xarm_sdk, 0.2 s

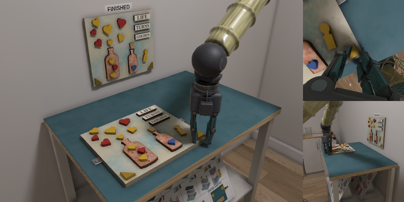R 488 49 32, 1 0 -100, -79 -62 0, 30. Base. Camera 157 582 477, 63 -62 -47, -71 -70 -2
arm.set_servo_cartesian([488.2, 49.0, 32.4, -179.7, -0.3, -51.9])
arm.set_gripper_position(227)
base.move(0.0, 0.0, 0.0)

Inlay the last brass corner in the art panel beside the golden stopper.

arm.set_servo_cartesian([487.4, 49.3, 40.2, -179.8, -0.3, -52.0])
